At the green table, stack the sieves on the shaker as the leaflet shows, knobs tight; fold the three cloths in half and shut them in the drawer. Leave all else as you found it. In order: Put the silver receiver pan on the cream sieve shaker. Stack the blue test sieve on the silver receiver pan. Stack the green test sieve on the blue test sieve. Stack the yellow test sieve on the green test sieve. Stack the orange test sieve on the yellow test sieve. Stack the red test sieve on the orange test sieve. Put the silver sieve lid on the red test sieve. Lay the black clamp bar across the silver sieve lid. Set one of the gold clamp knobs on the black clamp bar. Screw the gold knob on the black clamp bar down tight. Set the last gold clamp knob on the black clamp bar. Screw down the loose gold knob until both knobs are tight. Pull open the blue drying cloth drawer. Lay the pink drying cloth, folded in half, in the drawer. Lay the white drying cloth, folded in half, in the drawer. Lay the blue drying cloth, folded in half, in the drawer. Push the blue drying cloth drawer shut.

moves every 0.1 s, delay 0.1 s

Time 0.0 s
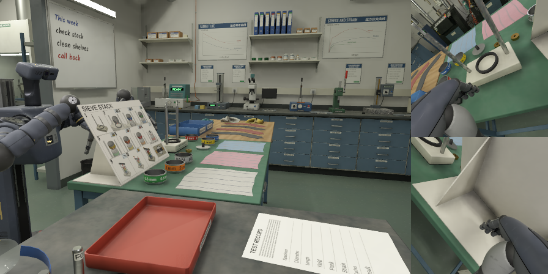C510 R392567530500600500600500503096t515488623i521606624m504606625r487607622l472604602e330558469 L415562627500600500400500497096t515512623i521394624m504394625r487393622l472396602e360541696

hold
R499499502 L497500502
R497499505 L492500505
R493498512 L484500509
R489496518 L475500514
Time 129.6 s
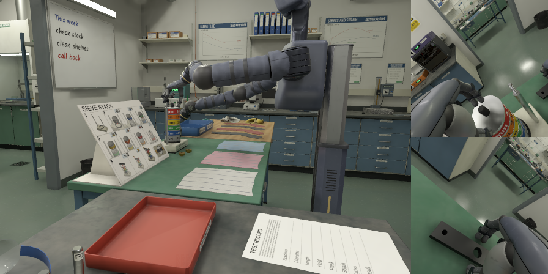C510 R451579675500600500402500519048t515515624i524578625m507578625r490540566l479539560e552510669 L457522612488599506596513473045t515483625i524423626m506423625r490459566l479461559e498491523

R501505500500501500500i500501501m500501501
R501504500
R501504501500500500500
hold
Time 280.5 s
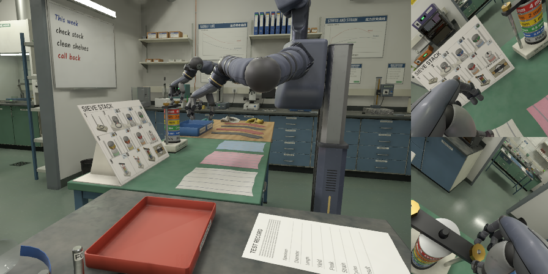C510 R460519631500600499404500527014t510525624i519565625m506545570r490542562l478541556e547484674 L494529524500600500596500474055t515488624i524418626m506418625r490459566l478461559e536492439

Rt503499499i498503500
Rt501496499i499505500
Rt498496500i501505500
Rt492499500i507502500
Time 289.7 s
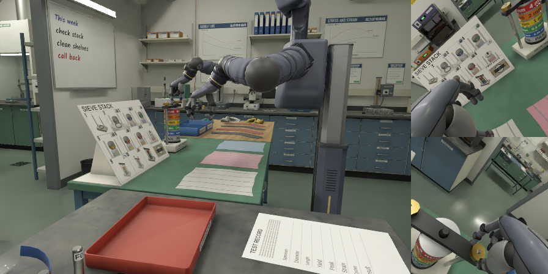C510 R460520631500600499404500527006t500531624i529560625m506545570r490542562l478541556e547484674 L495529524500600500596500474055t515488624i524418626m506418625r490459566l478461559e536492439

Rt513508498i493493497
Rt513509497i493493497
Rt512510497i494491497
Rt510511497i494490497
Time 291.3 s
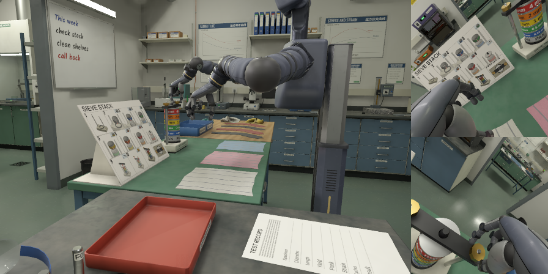C510 R460520631500600499404500527005t498531624i531559625m506545570r490542562l478541556e547484674 L495529524500600500596500474055t515488624i524418626m506418625r490459566l478461559e536492439

Rt510507500i495494498
Rt511507499i494494498
Rt512507498i494494497
Rt513508498i493494497
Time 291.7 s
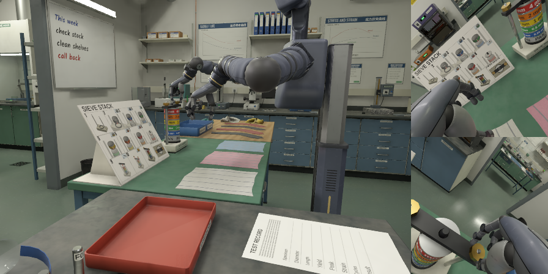C510 R460520631500600499404500527007t500530624i528560625m506545570r490542562l478541556e547484674 L495529524500600500596500474055t515488624i524418626m506418625r490459566l478461559e536492439

Rt513509498i493493497
Rt512510497i493492497
Rt511511497i494491497
Rt510512497
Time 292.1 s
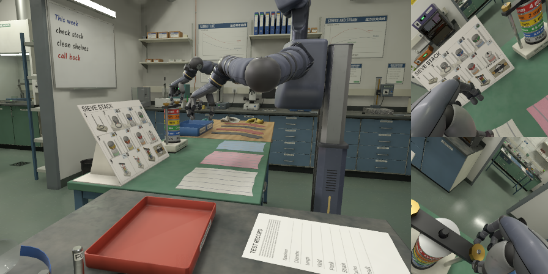C510 R460520631500600499404500527013t509526624i520565626m506545570r490542562l478541556e547484674 L494529524500600500596500474055t515488624i524418626m506418625r490459566l478461559e536492439

Rt504499500i498502500
Rt501496499i499505500
Rt500496499i500505500
Rt495497500i505502500
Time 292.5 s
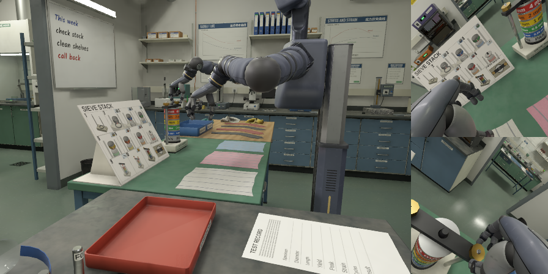C510 R460520631500600499404500527017t514524624i515568626m506545570r490542562l478541556e547484674 L495529524500600500596500474055t515488624i524418626m506418625r490459566l478461559e536492439

Rt488501500i511498500
Rt484506500i515494500
Rt486509500i513492500
Rt494509500i506492499
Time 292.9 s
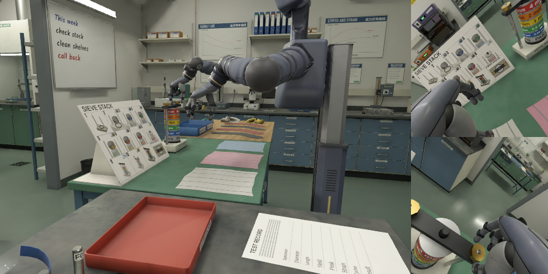C510 R460520631500600499404500527018t503523624i526568626m506545570r490542562l478541556e547484674 L494529524500600500596500474055t515488624i524418626m506418625r490459566l478461559e536492439

Rt503511499i498490498
Rt509512499i493488497
Rt511508500
Ri495493498
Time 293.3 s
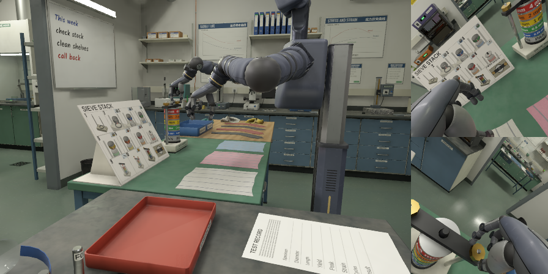C510 R460520631500600499404500527004t498532624i530559625m506545570r490542562l478541556e547484674 L495529524500600500596500474055t515488624i524418626m506418625r490459566l478461559e536492439

Rt511507500i495494498
Rt511507498i494494497
Rt512507498i493494497
Rt513508497i493494497
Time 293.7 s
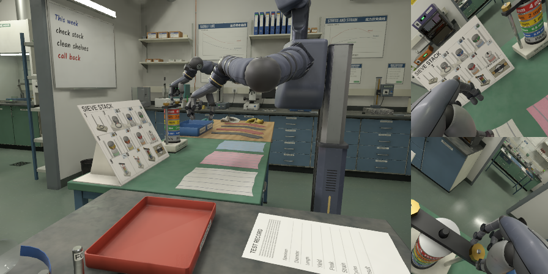C510 R460519631500600499404500527008t501530624i527561625m506545570r490542562l478541556e547484674 L495529524500600500596500474055t515488624i524418626m506418625r490459566l478461559e536492439

Rt513509497i493493497
Rt512511497i494492497
Rt510512497i495490497
Rt504500500i496501500
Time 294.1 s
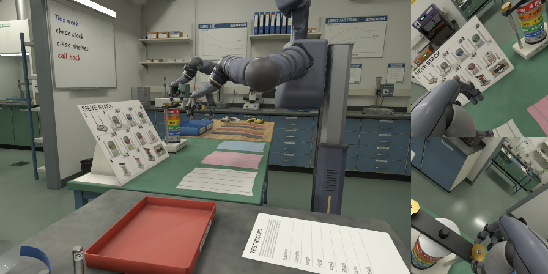C510 R460520631500600499404500527014t511526624i519565625m506545570r490542562l478541556e547484674 L494529524500600500596500474055t515488624i524418626m506418625r490459566l478461559e536492439

Rt501498500i498503500
Rt500496500i500505500
Rt497497500i502503500
Rt491499500i509501500
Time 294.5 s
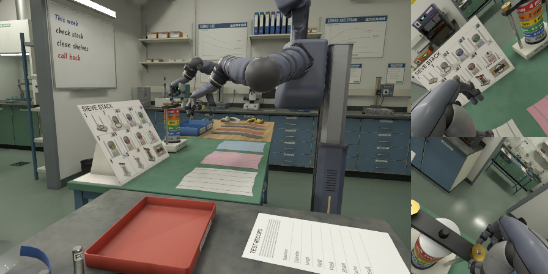C510 R460520631500600499404500527018t515523624i515569625m506545570r490542562l478541556e547484674 L494529524500600500596500474055t515488624i524418626m506418625r490459566l478461559e536492439

Rt485504500i514496500
Rt484508500i515492500
Rt491509499i509491499
Rt500510499i501491499
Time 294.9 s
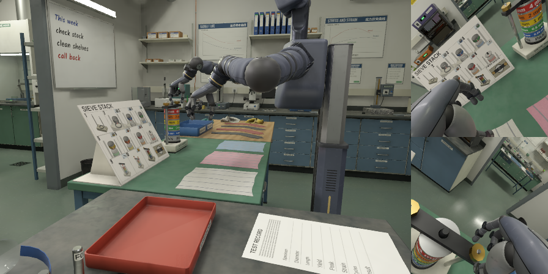C510 R460520631500600499404500527016t500525625i529567626m506545570r490542562l478541556e547484674 L495529524500600500596500474055t515488624i524418626m506418625r490459566l478461559e536492439

Rt507511499i494489498
Rt509511499i493489497
Rt510507500i495493498
Rt510507500i495494498
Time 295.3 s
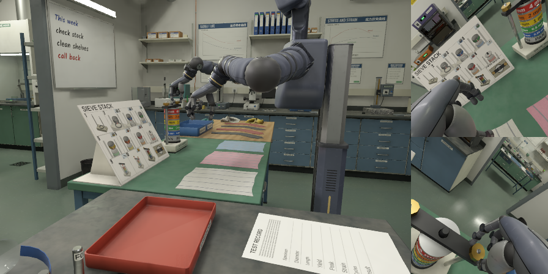C510 R460520631500600499404500527004t498532624i530559625m506545570r490542562l478541556e547484674 L495529524500600500596500474055t515488624i524418626m506418625r490459566l478461559e536492439

Rt511507499i494494497
Rt512507498i494494497
R500501500t512508498i493494497
Rt513509497i493493497
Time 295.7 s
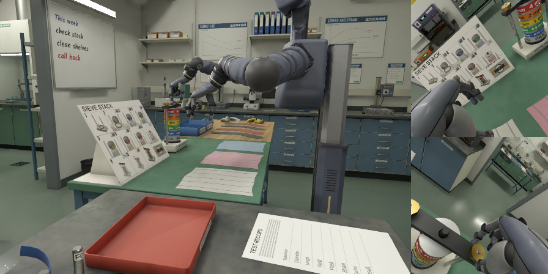C510 R460520631500600499404500527009t502529624i526562625m506545570r490542562l478541556e547484674 L495529524500600500596500474055t515488624i524418626m506418625r490459566l478461559e536492439

Rt513510497i494492497
Rt511511497i495491497
Rt509511497
Rt503498500i497502500
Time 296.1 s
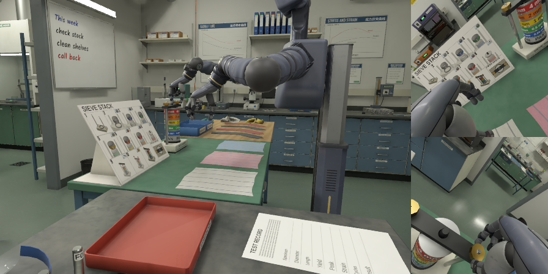C510 R460520631500600499404500527014t511526624i518566625m506545570r490542562l478541556e548484674 L494529524500600500596500474055t515488624i524418626m506418625r490459566l478461559e536492439

Rt502496500i499505500
Rt500496500i500505500
Rt494498500i506502500
Rt487502500i512498500
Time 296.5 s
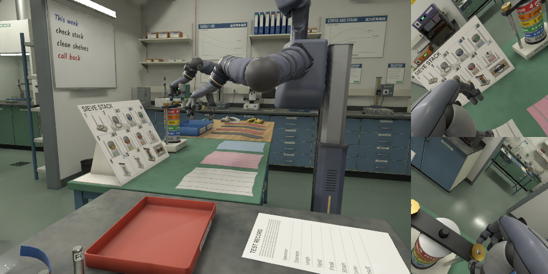C510 R460520631500600499404500527020t514523624i515570625m506545570r490542562l478541556e547484674 L495529524500600500596500474055t515488624i524418626m506418625r490459566l478461559e536492439

Rt484507500i516493500
Rt488509500i512491500
Rt496509499i504491499
Rt504511499i496490498
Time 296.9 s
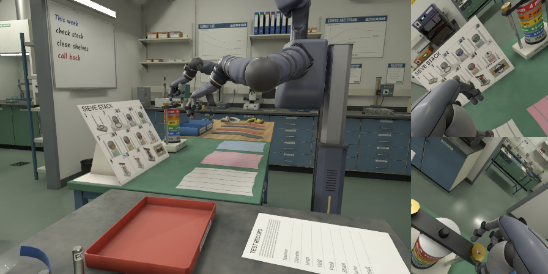C510 R460520631500600499404500527013t498527624i532565626m506545570r490542562l478541556e547484674 L495529524500600500596500474055t515488624i524418626m506418625r490459566l478461559e536492439

Rt509511499i493489497
Rt510508500
Rt510507500i495493498
Rt511507499i495494498
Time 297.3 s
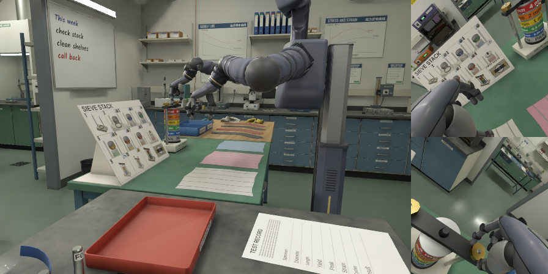C510 R460520631500600499404500527005t499532624i530559625m506545570r490542562l478541556e547484674 L495529524500600500596500474055t515488624i524418626m506418625r490459566l478461559e536492439

Rt511507498i493494497
Rt512508498i493494497
Rt512508498i492493497
Rt512510497i493492497
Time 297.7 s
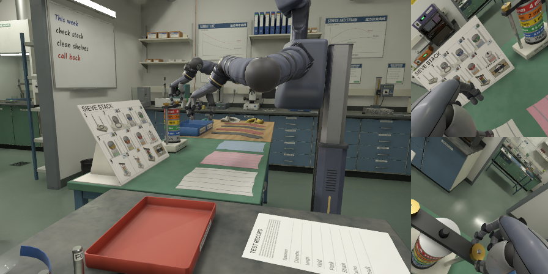C510 R460520631500600499404500527011t504528624i525563625m506545570r490542562l478541556e547484674 L495529524500600500596500474055t515488624i524418626m506418625r490459566l478461559e536492439

Rt511511497i494491497
Rt509512497
Rt503500500i497501500
Rt501497499i498504500
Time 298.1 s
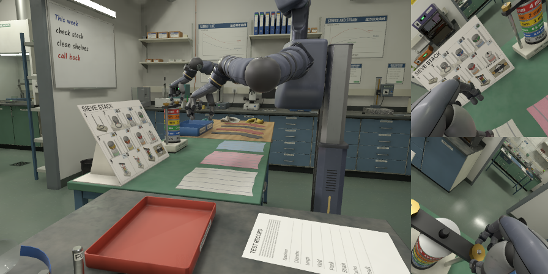C510 R460520631500600499404500527015t513525624i516566625m506545570r490542562l478541556e547484674 L494529524500600500596500474055t515488624i524418626m506418625r490459566l478461559e536492439

Rt500496499i499505500
Rt497497500i504503500
Rt490500500i510500500
Rt484505500i515495500
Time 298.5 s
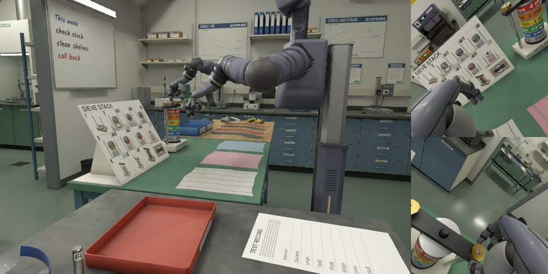C510 R460520631500600499404500527021t514522624i516571626m506545570r490542562l478541556e547484674 L495529524500600500596500474055t515488624i524418626m506418625r490459566l478461559e536492439

Rt484509500i514492500
Rt492509500i507491499
Rt502511500i499490499
Rt509512499i494489497
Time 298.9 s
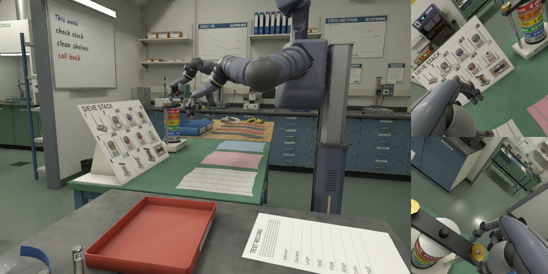C510 R460520631500600499404500527010t496529624i532563626m506545570r490542562l478541556e547484674 L495529524500600500596500474055t515488624i524418626m506418625r490459566l478461559e536492439

Rt510511499i494489497
Rt510507500i495493498
Rt511506500i495494498
Rt512506499i494494497
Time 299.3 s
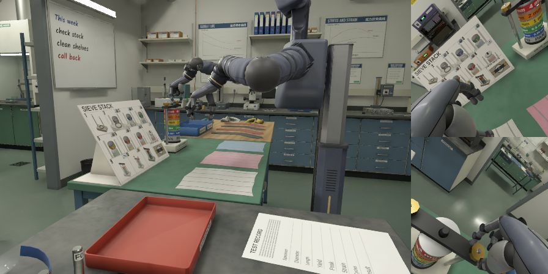C510 R460520631500600499404500527004t499532624i530559625m506545570r490542562l478541556e548484674 L495529524500600500596500474055t515488624i524418626m506418625r490459566l478461559e536492439

Rt512507498i493494497
Rt513508498i493494497
Rt513509497i493493497
Rt512510497i494492497
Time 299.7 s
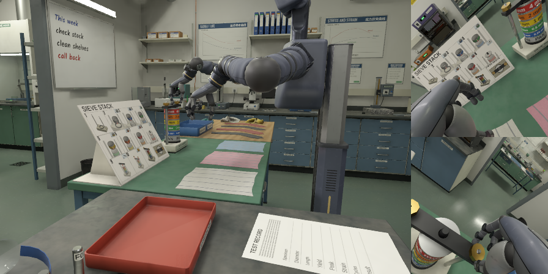C510 R460520631500600499404500527011t505528624i524563625m506545570r490542562l478541556e548484674 L494529524500600500596500474055t515488624i524418626m506418625r490459566l478461559e536492439

Rt511511497i495490497
Ri497490497
Rt503498500i497503500
Rt501495499i499505500
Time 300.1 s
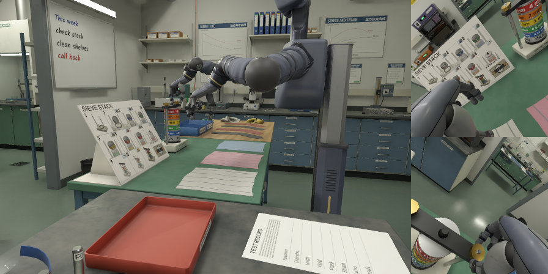C510 R460520631500600499404500527015t513526624i516566625m506545570r490542562l478541556e548484674 L494529524500600500596500474055t515488624i524418626m506418625r490459566l478461559e536492439

Rt499496499i502504500
Rt492498500i507501500
Rt486503500i513497500
Rt484508500i515493500
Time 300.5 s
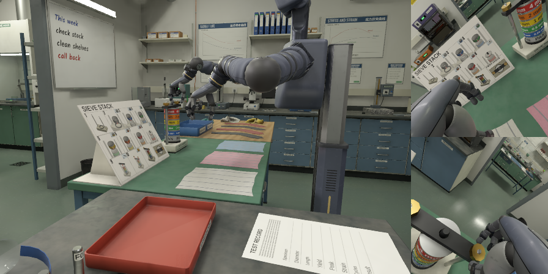C510 R460520631500600499404500527021t512522624i518570625m506545570r490542562l478541556e547484674 L495529524500600500596500474055t515488624i524418626m506418625r490459566l478461559e536492439

Rt489509500i510492500
Rt498510500i503491499
Rt506511500i496489498
Rt509512499i493488497
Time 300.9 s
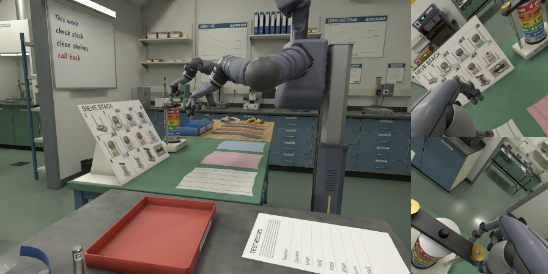C510 R460520631500600499404500527008t497530624i532562625m506545570r490542562l478541556e547484674 L495529524500600500596500474055t515488624i524418626m506418625r490459566l478461559e536492439

Rt510508500i494493498
Rt510507500
Rt511506499i495494497
Rt512507498i494494497
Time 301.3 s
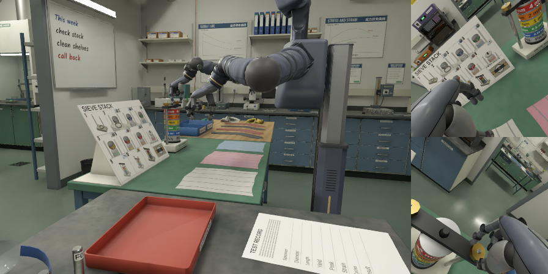C510 R460520631500600499404500527006t499531624i529559625m506545570r490542562l478541556e547484674 L495529524500600500596500474055t515488624i524418626m506418625r490459566l478461559e536492439

Rt513508498i493494497
Rt513509497i493493497
Rt512510497i493492497
Rt511511497i494491497
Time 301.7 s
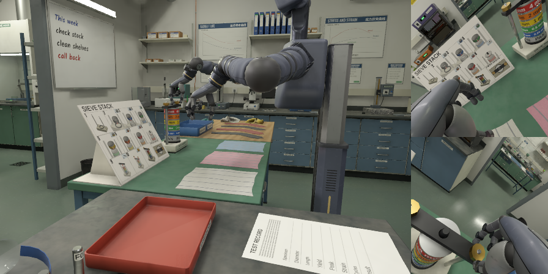C510 R460520631500600499404500527012t507527624i523564626m506545570r490542562l478541556e547484674 L495529524500600500596500474055t515488624i524418626m506418625r490459566l478461559e536492439

Rt509512497
Rt503500500i497502500
Rt501497499i499505500
Rt499496499
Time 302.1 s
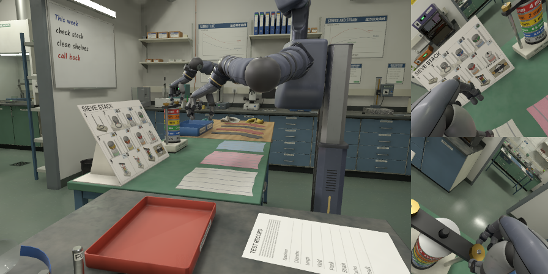C510 R460520631500600499404500527016t515525624i516567626m506545570r490542562l478541556e547484674 L494529524500600500596500474055t515488624i524418626m506418625r490459566l478461559e536492439

Rt495497500i505502500
Rt488501500i511499500
Rt484506500i515494500
Rt485509500i513492500
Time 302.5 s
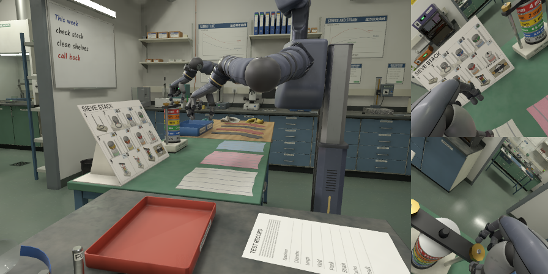C510 R460520631500600499404500527021t509522624i521570626m506545570r490542562l478541556e547484674 L495529524500600500596500474055t515488624i524418626m506418625r490459566l478461559e536492439

Rt494509500i506491499
Rt503511499i498490498
Rt509512499i493489497
Rt511508500
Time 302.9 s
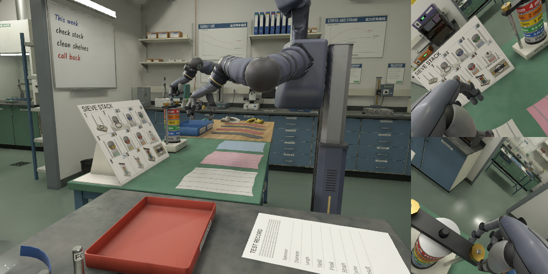C510 R460520631500600499404500527006t497532624i532560625m506545570r490542562l478541556e547484674 L495529524500600500596500474055t515488624i524418626m506418625r490459566l478461559e536492439

hold
Rt511506499i495494498
Rt511507499i494494498
Rt512507498i493494497
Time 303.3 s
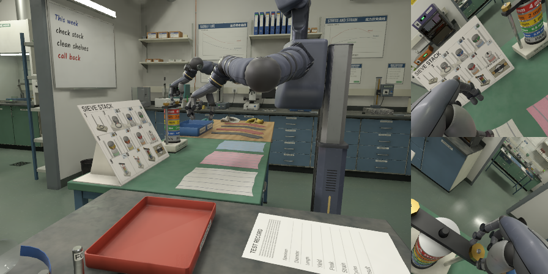C510 R460520631500600499404500527006t500531624i529559625m506545570r490542562l478541556e548484674 L495529524500600500596500474055t515488624i524418626m506418625r490459566l478461559e536492439

Rt513508498i493494497
Rt513509497i493493497
Rt512510497i493492497
Rt510511497
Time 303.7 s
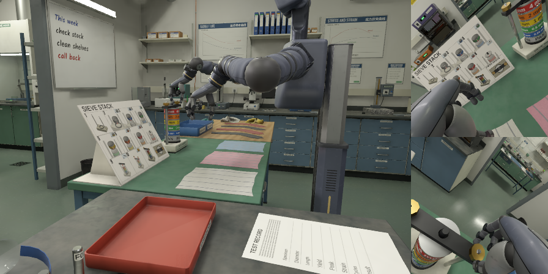C510 R460520631500600499404500527013t507527624i521565625m506545570r490542562l478541556e548484674 L494529524500600500596500474055t515488624i524418626m506418625r490459566l478461559e536492439

Rt505500500i496501500
Rt502497499i498503500
Rt501496500i499505500
Rt498497500i502503500
